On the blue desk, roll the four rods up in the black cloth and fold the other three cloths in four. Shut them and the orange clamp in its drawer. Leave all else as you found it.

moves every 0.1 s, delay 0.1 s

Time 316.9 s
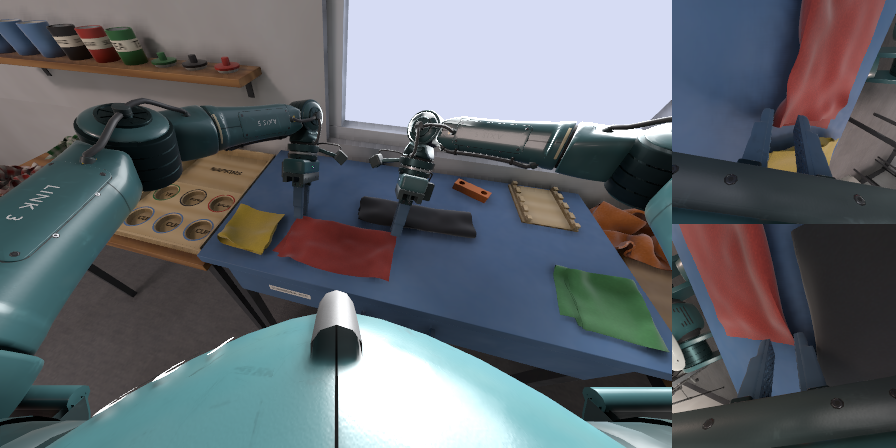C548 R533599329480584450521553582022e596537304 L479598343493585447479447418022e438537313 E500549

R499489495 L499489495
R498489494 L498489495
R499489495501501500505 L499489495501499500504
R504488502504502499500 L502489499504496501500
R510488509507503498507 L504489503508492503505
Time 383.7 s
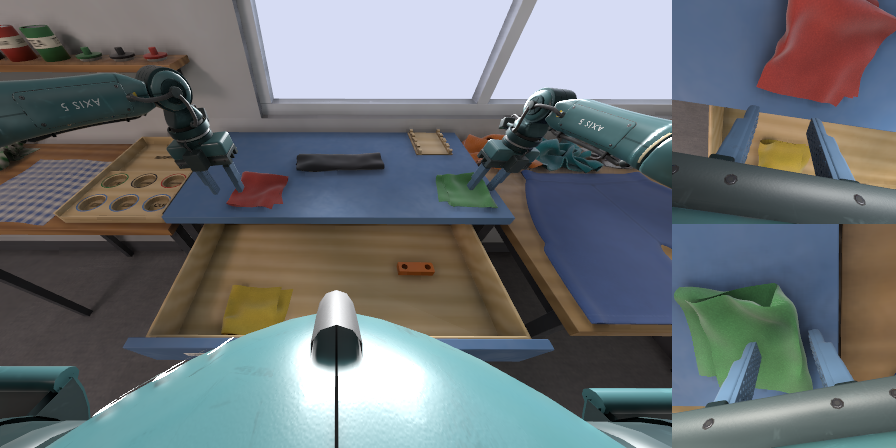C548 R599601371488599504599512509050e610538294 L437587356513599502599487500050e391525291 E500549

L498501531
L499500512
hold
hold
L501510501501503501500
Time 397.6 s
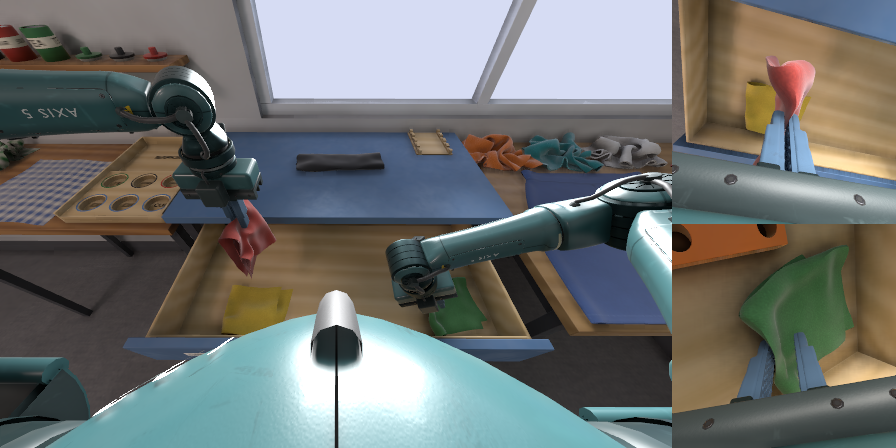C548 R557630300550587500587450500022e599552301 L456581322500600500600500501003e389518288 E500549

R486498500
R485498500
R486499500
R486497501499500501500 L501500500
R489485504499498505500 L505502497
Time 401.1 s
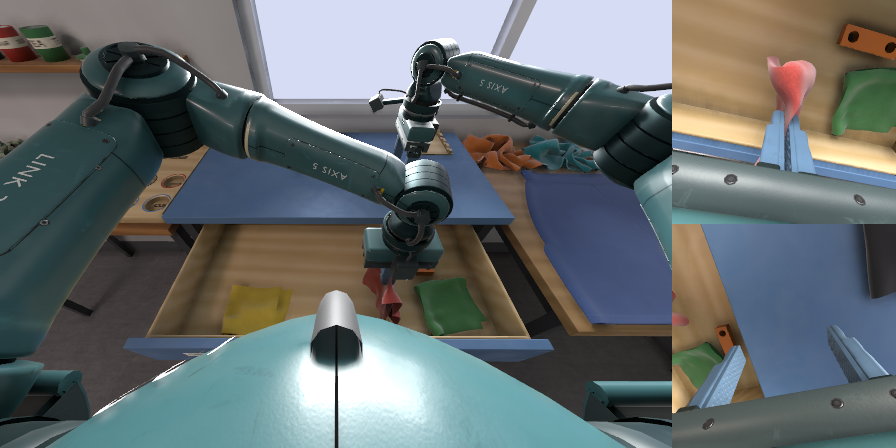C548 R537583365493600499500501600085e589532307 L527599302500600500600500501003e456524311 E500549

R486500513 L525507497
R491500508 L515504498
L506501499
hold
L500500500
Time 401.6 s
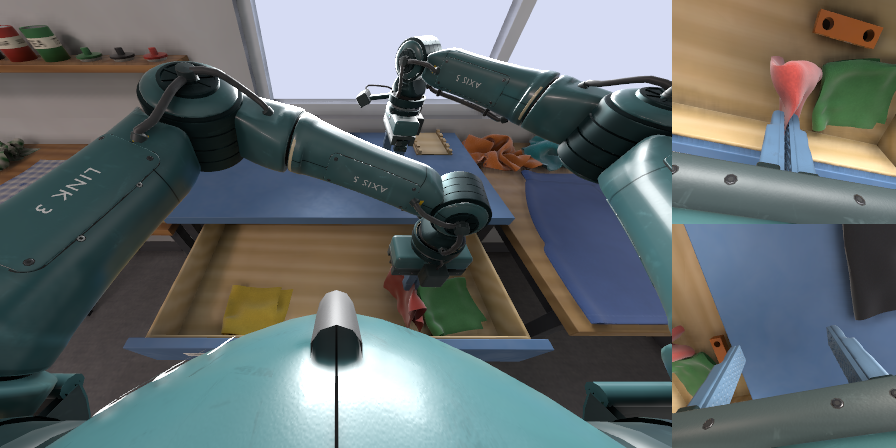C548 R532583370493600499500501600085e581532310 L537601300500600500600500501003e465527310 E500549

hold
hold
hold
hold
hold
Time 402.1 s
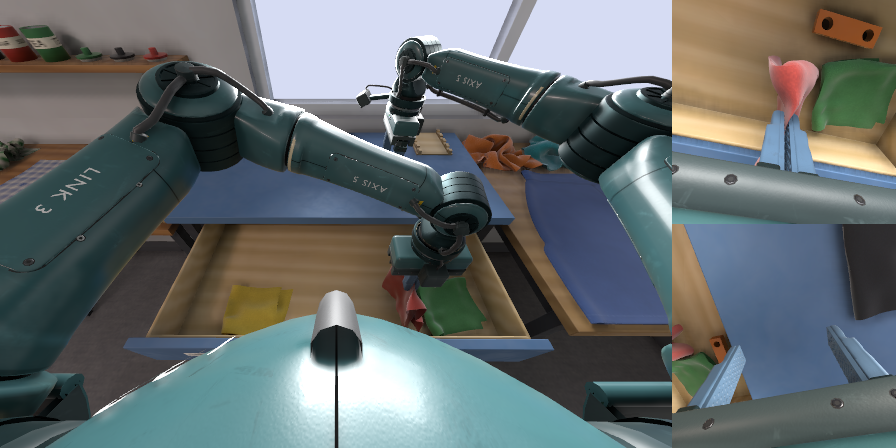C548 R532583370493600499500501600085e582532310 L537601300500600500600500501003e465527310 E500549

hold
hold
hold
hold
hold
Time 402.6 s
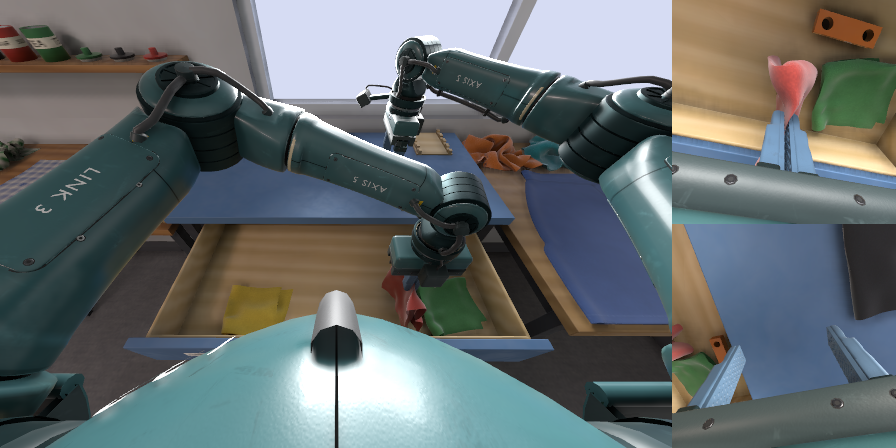C548 R532583370493600499500501600085e582532310 L537601300500600500600500501003e465527310 E500549

hold
hold
hold
hold
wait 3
L498503501500501500500
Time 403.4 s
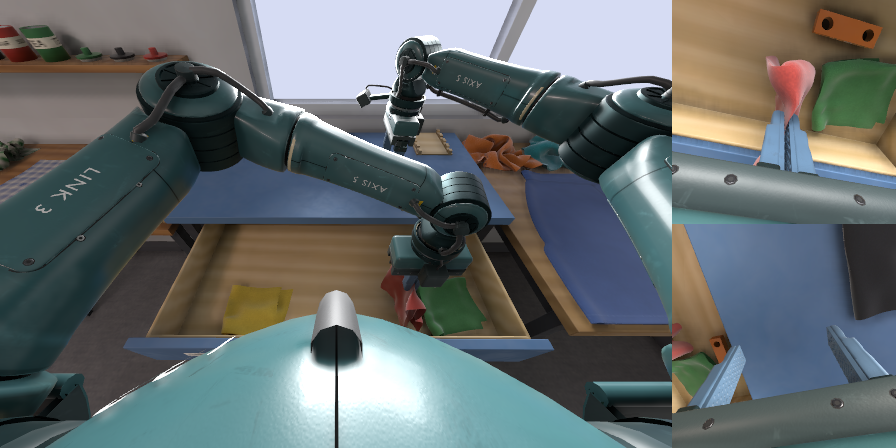C548 R532583370493600499500501600085e582532310 L537601300500600500600500501003e465527310 E500549

L494507502
L487507502
L482506501e485495503
L479504500e483494503
L479504500
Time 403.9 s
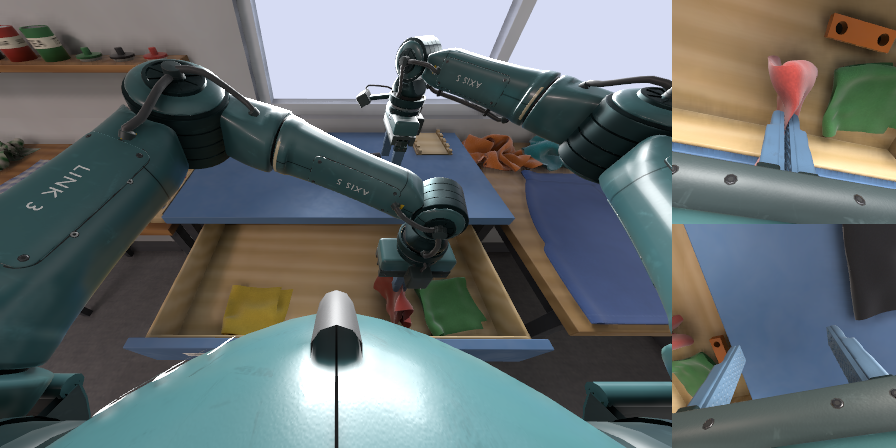C548 R532583370493600499500501600085e582532310 L531604301500600500600500500003e461527311 E500549

L479504500
L479505500499500500500
L479506500499500499500
L479507500500500498500
L479507500500500497500
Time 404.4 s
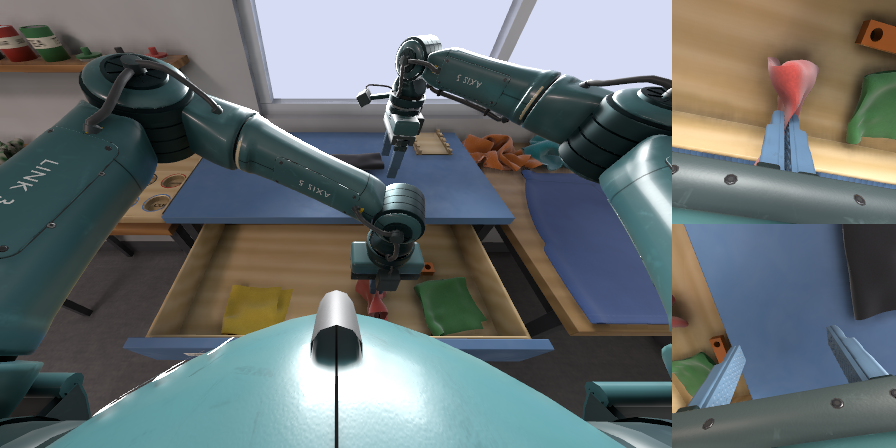C548 R532582370493600499500501600085e582532310 L520607301501600500600499500003e451526312 E500549

L479506500500500497500
L479506500499500497500
L480507499500500497500
L481508499500500495500
L482509499500500494500
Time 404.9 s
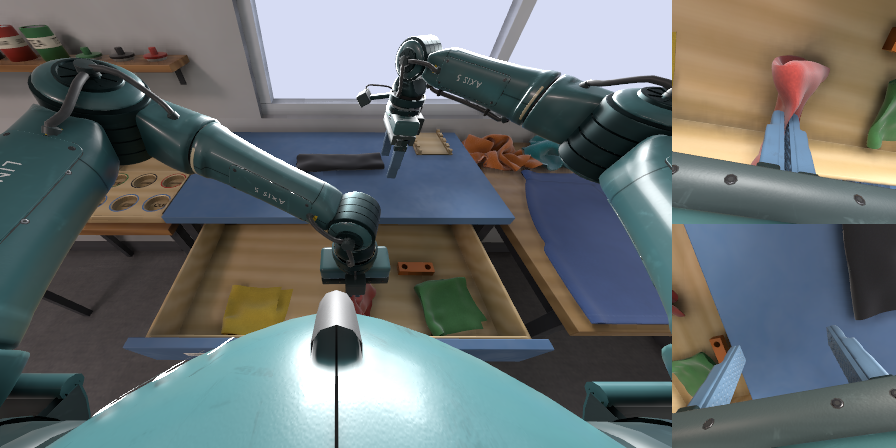C548 R532582370493600499500501600085e582532310 L510610301507600500600493500003e439527313 E500549

L484510500499500494500
L485510500499500494500
L485510500500500494500
L484510499500500493500
L485511499500500493500
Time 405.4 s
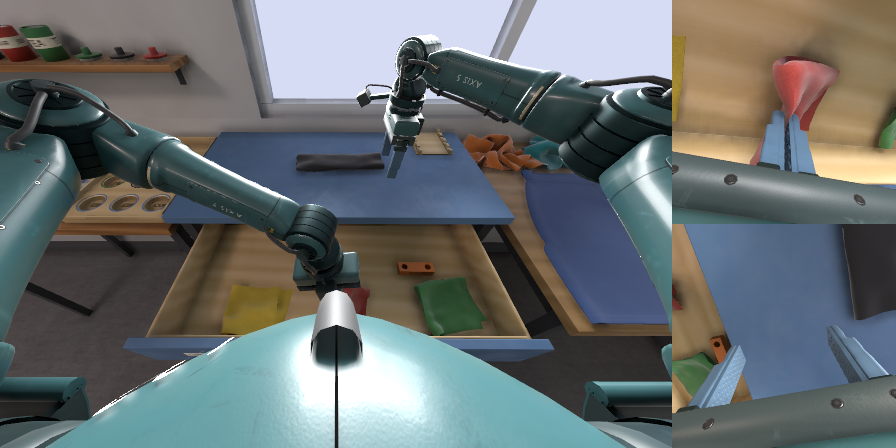C548 R532582370493600499500501600085e582532310 L501616301518598500598482500003e425531311 E500549

L487511500500500492500
L489511500500500492500
L489511500500500492500
L488511499500500492500
L488511500500500492500e477508488
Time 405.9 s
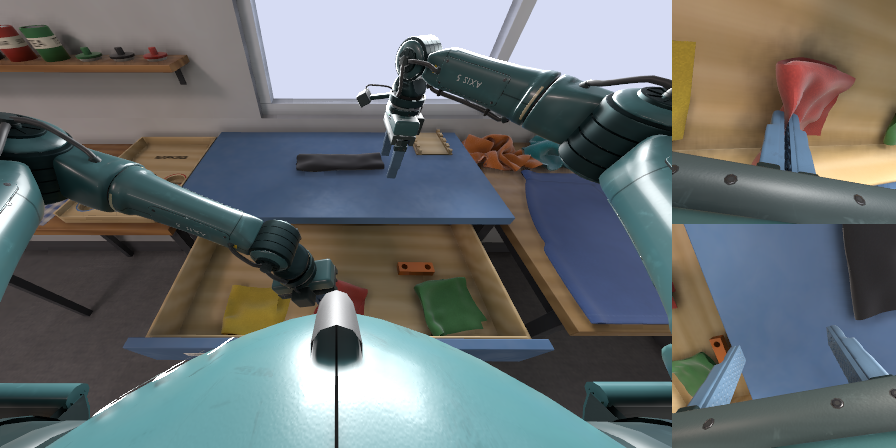C548 R532582370493600499500501600085e582532310 L494622301532595500595468500003e410537306 E500549

L489511500499500492500
L490511500499500492500
L489510500500500493500
L489510500500500493500
L489508500500500494500
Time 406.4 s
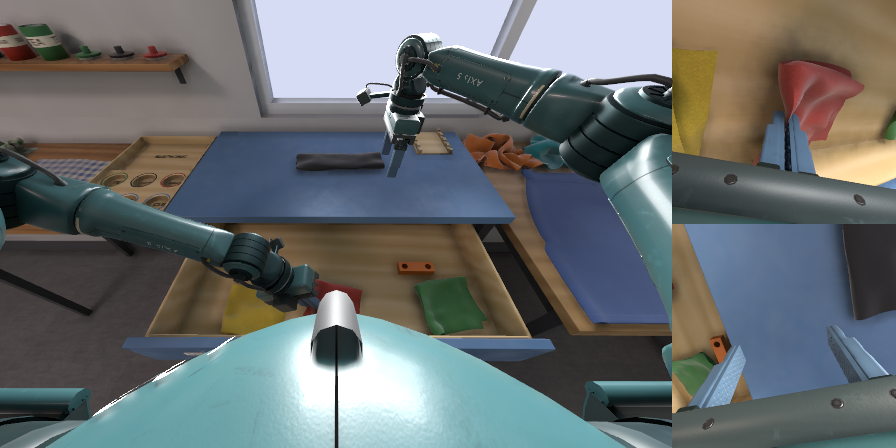C548 R532582370493600499500501600085e582532310 L489626301545590500590455500003e399541300 E500549

R500500500 L489506500500500495500
L492503500500500497500e488506489
Le494505494
hold
hold
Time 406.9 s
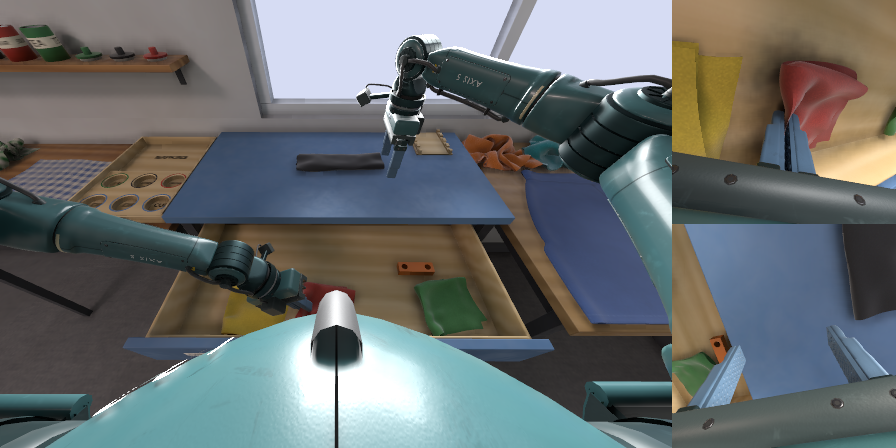C548 R532582370493600499500500600085e582532310 L485629301550587500587450500003e392544294 E500549

hold
L502499500500500500508
L503498500500500500519
L504498500
L504498500
hold
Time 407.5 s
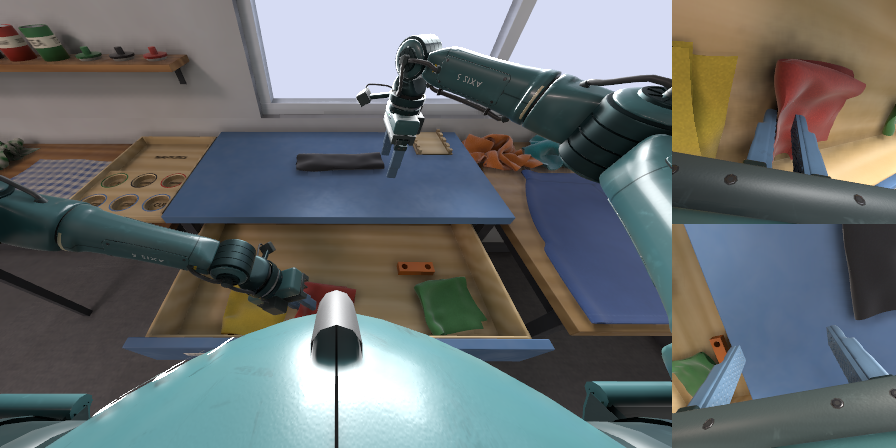C548 R532582370493600499500501600085e582532310 L486628301550587500587450500021e393544294 E500549

L500499500
L496498500
L492497500
L490497500
L489498499
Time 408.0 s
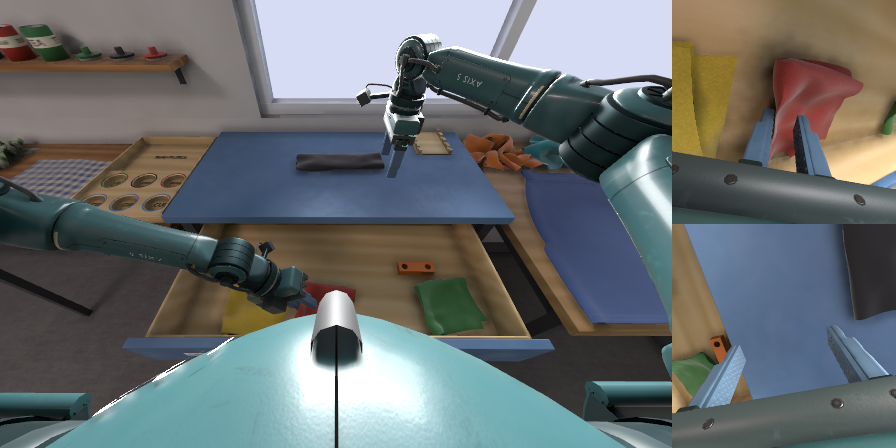C548 R532582370493600499500501600085e582532310 L485627301550587500587450500022e392544294 E500549

L489497500e488502488
L489496501
L491490502500500503500
L493482504500500506500
L494477506500499507500
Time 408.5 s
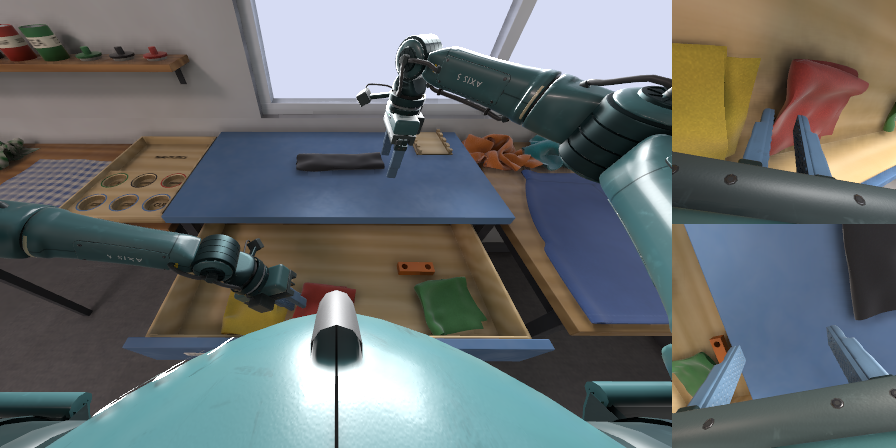C548 R532582370493600499500501600085e582532310 L479625301549587500587451500022e387542289 E500549

L494477507500500508524
L498474513502504510500
L504470521503509511540
L506468525504511512535
L506470523504511511500e523472516
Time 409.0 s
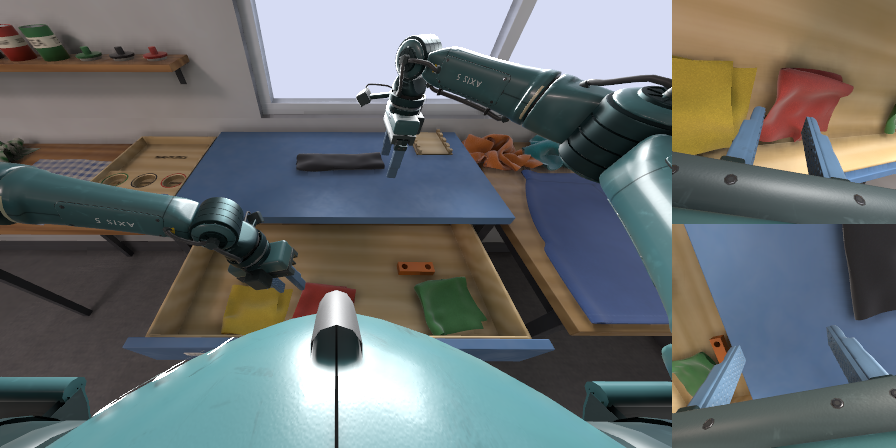C548 R532582370493600499500501600085e582532310 L478611307535594500594465494044e391532293 E500549

L503481514502507507500
L501493506501503503500
hold
hold
L506505491496497503488
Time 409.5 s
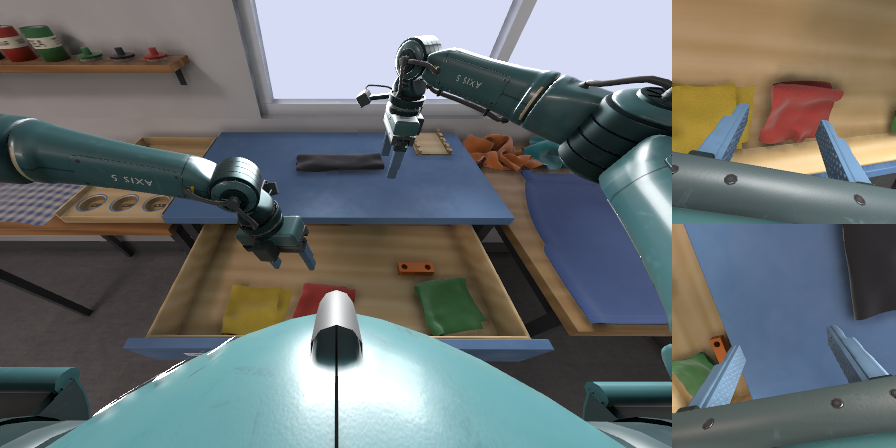C548 R532583370493600499500501600085e582532310 L479603313524597500596476483070e397525297 E500549

L511511483493495507476
L514514480491494509500
L514514480491494509477
L514514479491495509500
L514515480492495509493
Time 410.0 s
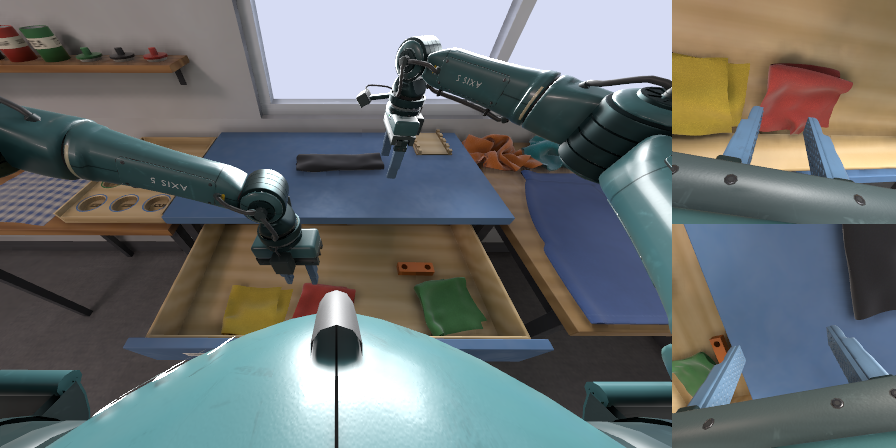C548 R532582370493600499500501600085e582532310 L485609306514599490599485493039e408526304 E500549

L512519479493496507500
L511522479494497506500
L510524479495499505500e526515509
L510524480495499505500e527515508
L506522485e518514505
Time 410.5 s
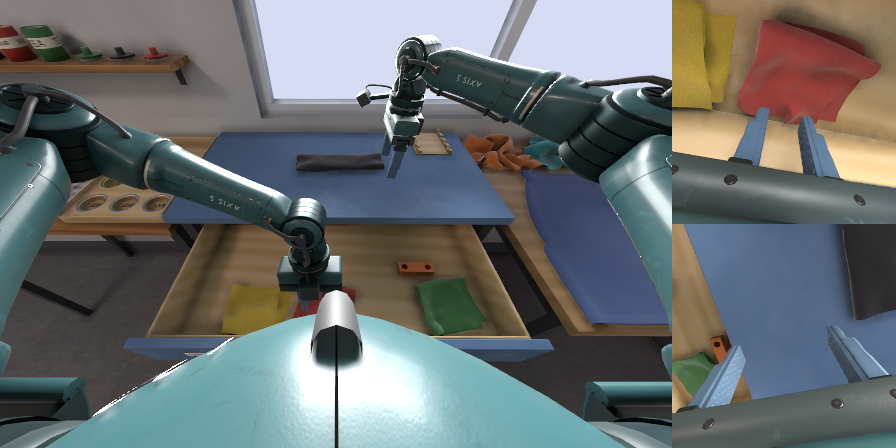C548 R532582370493600499500500600085e582532310 L491618295502598478600498500032e423532311 E500549

L502519492
L500517495
L500516496
L500510498
hold
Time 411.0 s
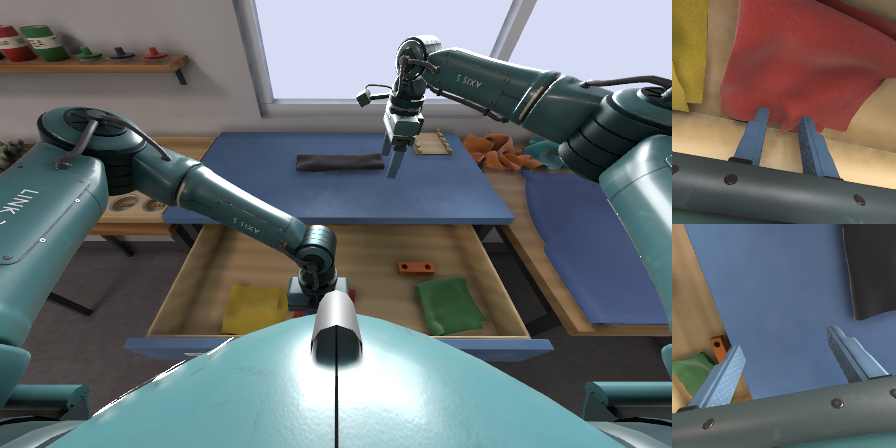C548 R532582370493600499500501600085e582532310 L493629290500597476600500500032e428539312 E500549

L500500500
L500500500
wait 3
L500501500
hold
L500502499
hold
